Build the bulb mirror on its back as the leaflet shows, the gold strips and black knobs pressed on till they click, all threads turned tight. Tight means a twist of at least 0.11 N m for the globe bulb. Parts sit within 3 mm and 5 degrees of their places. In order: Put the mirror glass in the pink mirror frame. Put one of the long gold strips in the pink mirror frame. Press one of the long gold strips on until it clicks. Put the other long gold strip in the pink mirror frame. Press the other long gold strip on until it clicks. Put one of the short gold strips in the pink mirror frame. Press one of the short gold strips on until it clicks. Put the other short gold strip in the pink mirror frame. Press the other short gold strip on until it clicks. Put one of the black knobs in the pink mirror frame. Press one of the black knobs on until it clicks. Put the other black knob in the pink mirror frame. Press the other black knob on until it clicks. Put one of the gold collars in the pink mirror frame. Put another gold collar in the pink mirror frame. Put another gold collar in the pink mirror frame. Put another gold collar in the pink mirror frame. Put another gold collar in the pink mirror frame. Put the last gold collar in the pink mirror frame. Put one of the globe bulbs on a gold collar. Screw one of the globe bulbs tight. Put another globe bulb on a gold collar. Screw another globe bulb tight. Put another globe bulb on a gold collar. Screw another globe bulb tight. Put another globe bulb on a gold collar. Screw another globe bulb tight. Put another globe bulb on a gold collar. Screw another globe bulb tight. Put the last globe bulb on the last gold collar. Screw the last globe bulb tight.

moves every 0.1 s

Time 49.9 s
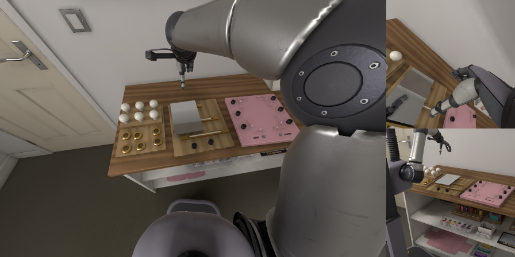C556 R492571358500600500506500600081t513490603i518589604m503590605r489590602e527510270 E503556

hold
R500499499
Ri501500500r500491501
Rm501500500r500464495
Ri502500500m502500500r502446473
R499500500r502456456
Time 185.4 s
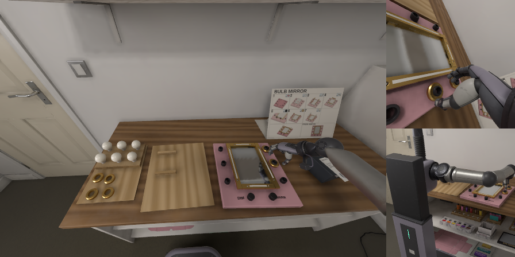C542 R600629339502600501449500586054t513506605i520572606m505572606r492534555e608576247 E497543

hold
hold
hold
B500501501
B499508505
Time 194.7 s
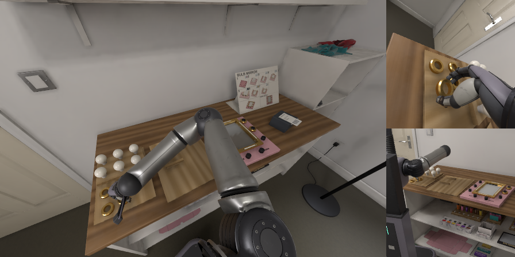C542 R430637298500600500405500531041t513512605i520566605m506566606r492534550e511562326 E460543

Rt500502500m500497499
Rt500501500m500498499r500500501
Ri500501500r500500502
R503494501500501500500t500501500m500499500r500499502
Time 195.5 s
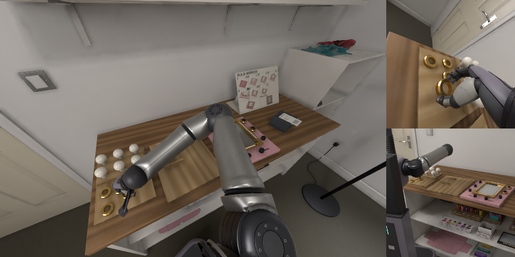C542 R437631303500600500406500534041t513512604i520566605m506566605r492535551e519558327 E460543

R556492536500509500500t500506499r500500498
R558495538500509500500t500504500r500500499
R558495538501509500500t499503500i500499500m500496500r500501500
R558495538501509499500t499502500r500500501
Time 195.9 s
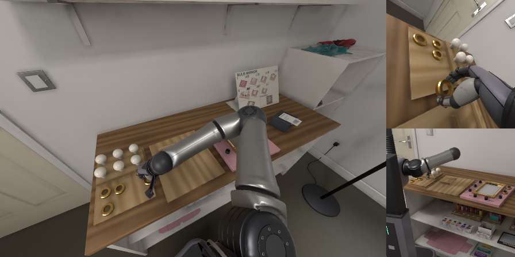C542 R455629315499600500410499544041t513511605i520565605m506565606r492535550e542560326 E460543

R559495538501509499500i499500500m500498500r500500502
R559496538500509499500t500502500r500499502
R559497537500509500500r500500502
R559497537500509500500r500500502
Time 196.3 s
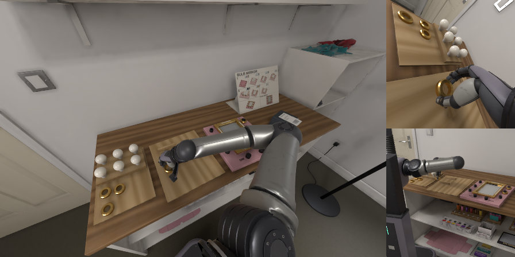C542 R475628328500600501415500553042t513511605i519565605m506565606r492534552e566568317 E460543

R560497536500509499500i501500500
R561497536500509499500t500502500
R561497535500509499500e536539452
R562497534500509499500r500500501e527533455
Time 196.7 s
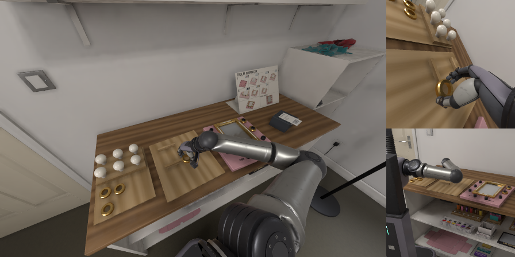C542 R494627340500600500421500561042t513511605i520566605m506565606r492534553e582583301 E460543

R563497533500509499500
R564497532500509499500
R564497531501509499500
R564498530501509499500
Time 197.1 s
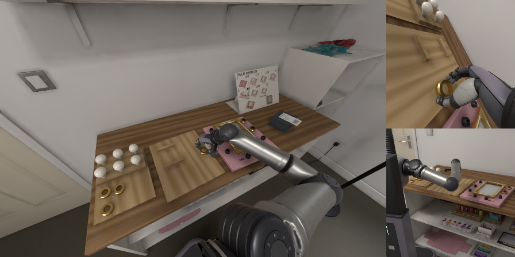C542 R515626351500600501427500569042t513511605i520566605m506565606r492534554e588591288 E460543

R564498529501509499500
R565499527500509499500
R566498526500509500500e503510483
R566499525500510500500e502509487
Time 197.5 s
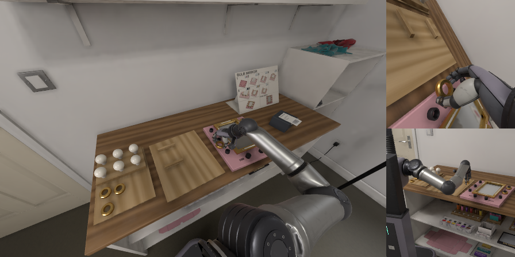C542 R537626360500600501435500576042t513511605i520566605m506565606r492534554e590595281 E460543

R566499524500510499500e501506491
R566499523500510499500e501502495
R567499522500509499500e500501499
R567499521501509499500
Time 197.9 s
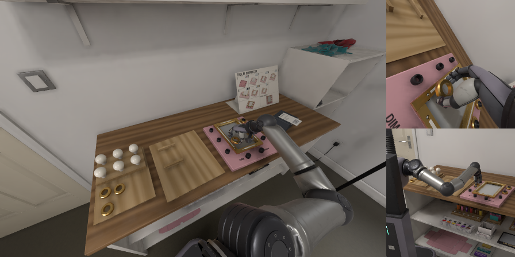C542 R559625368501600500443500582042t513511605i520566605m506565606r492534554e590596279 E460543

R567499521501509499500
R567499521501509499500
R567499521500509499500
R567499521500509499500e495491520
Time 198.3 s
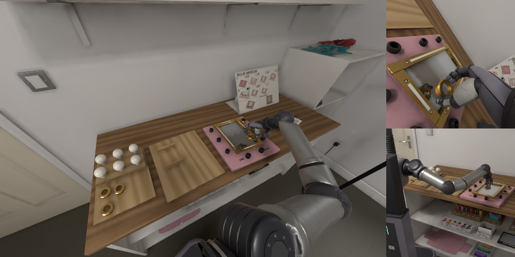C542 R581625375501600501452500588042t513511605i520566605m506565606r492534554e590594281 E460543

R566499521500509499500e492490525
R560503519501509499500e492488527
R550509515501507499500e492487525
R536514510500505499500e492490520
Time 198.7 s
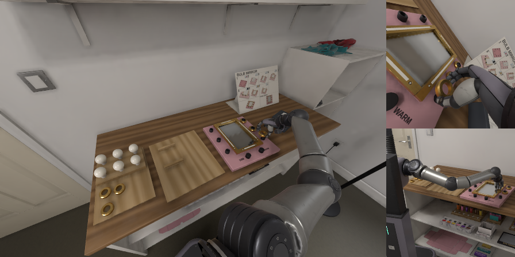C542 R600627380501600501460500591042t513511605i520566605m506565606r492534554e587591289 E460543

R520516506500503499500e493497512
R508515503
R502511500
R500506500
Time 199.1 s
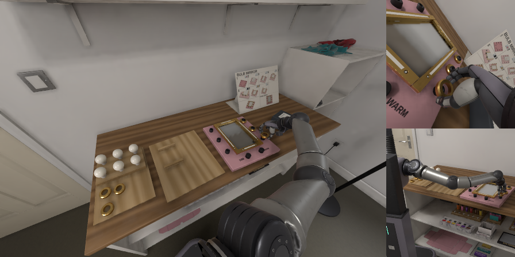C542 R604632381502600501461500592042t513511605i520566605m506565606r492534554e586590292 E460543

R499503499
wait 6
R498498500
hold
hold
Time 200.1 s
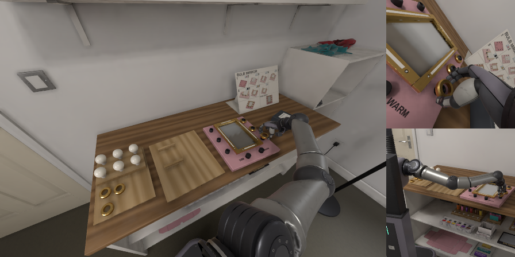C542 R604633382502600501461500592042t513511605i520566605m506565606r492534554e586590292 E460543

hold
R499501499500500502500
R499502499499500504500
R499504499
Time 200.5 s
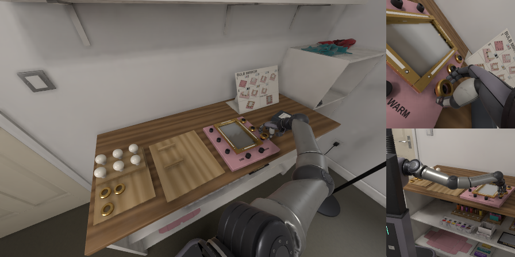C542 R604633381499600500461500592042t513511605i520566605m506565606r492534554e585590293 E460543

R499506500
R499509500500500501500
R499511499
R499510499
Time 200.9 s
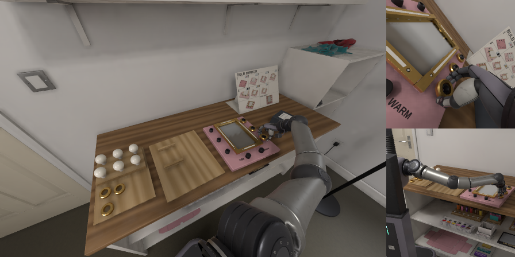C542 R604636381498600500461499592042t513511605i520566605m506565606r492534554e585591294 E460543

R499508499t500501500
R499505500m500499500
Rt500499500i500501500m500501500
Rt500498500i500503500m500503500
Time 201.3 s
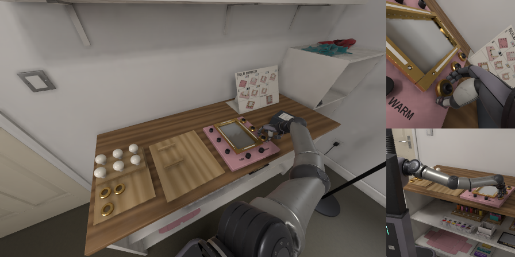C542 R604638382498600500461499592043t513510605i520566605m506566606r492534554e584591294 E460543

R499500499t500496500i500504500m500504500
Rt500495500i500505500m500505500
Rt500497500i500504500m500505500r500500501
Rt500499500m500505499
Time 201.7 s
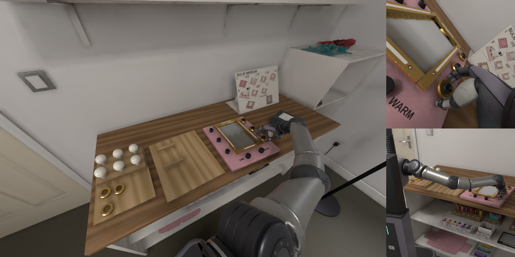C542 R604638382498600500461499592052t513506605i520571605m506571606r492534554e584591294 E460543

Rr500499501
R496492499t500498500i500503500m499506499
R493479498m500503500
R480473494500501500500m500501500
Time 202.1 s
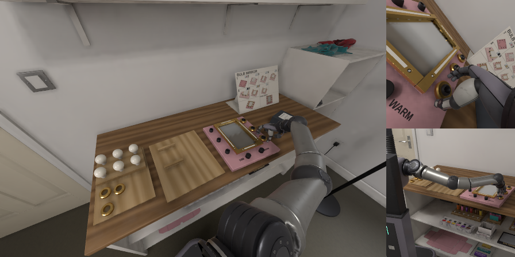C543 R603635381498600500461499592058t513504605i520574605m505576605r492534555e585591293 E460543

R461476488500503500500
R445484482500504499500e513514464
R435491479500504499500e510516465
R430495478500504500500
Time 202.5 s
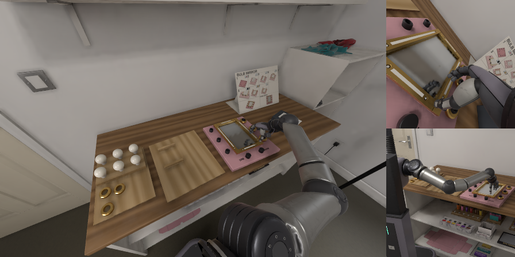C542 R586630376499600500465500594058t513504605i520574605m505575605r492534555e589594283 E460543

R428498479500505501500
R427499478500505501500
R427499478500505501500e502503489
R427499478500504500500
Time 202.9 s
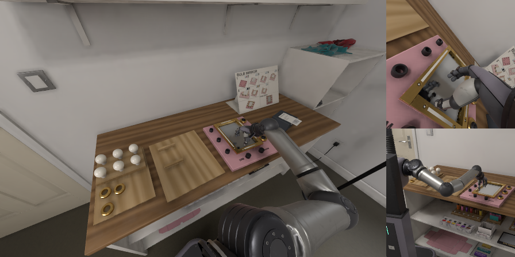C542 R563630370499600500471500596058t513504605i520574605m505575605r492534555e591596277 E460543

R428499478500504500500
R428499477500504500500
R429500477500505501500
R429499476500505501500e495495521
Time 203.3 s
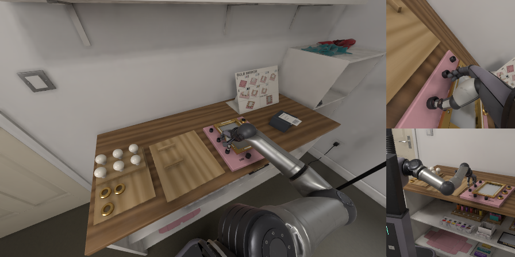C542 R540630362499600500475500597058t513504605i520574605m505575605r492534555e591594279 E460543

R429499476500505501500
R429499475500505500500
R430499475500505500500
R430499474500505500500
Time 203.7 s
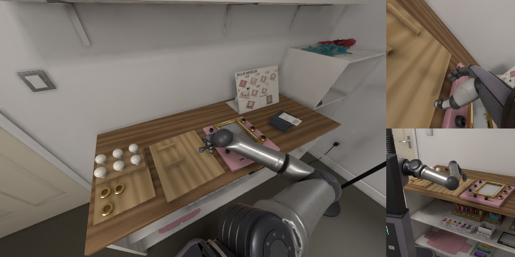C542 R517630355500600500481500598058t513504605i520574605m505575605r492534555e587590290 E460543

R431499473500505501500
R432500472500505500500
R432500472500505500500
R432500471500505500500
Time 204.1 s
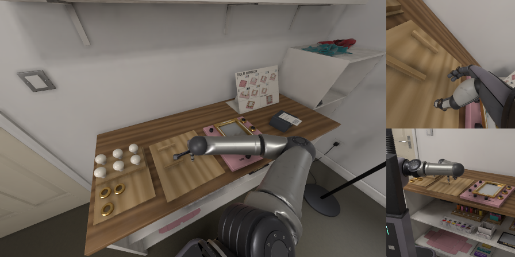C542 R495630346500600500486500599058t513504605i520574605m505575605r492534555e575576309 E460543

R432500471500505500500
R432500470500505500500
R431499469500505501500
R432499467500505501500
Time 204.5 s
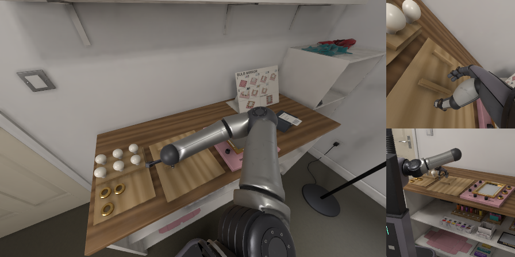C543 R473630337500600501492499600058t513504605i520574605m505575605r492534555e549560324 E460543

R432499466500504501500e413486511
R432500465500504500500e416493504
R432500465499504500500e419499497
R433500465499504500500e422501490
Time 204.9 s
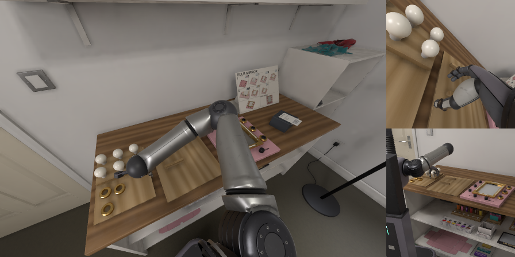C543 R452630326500600500497500600058t513504605i520574605m505575605r492534555e521556326 E460543

R433499465500505500500e426503484
R434499465500505500500e429506478
R434500466500505500500e432510473
R439504468500504501500e440512471
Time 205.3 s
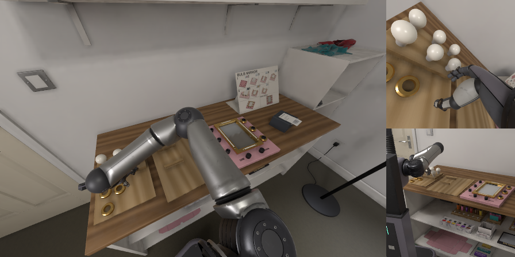C542 R430630316501600500503500600058t513504605i520574605m505575605r492534555e497558320 E460543

R448509473500503501500e449516472
R463514480e464518479
R479517488
R491516495
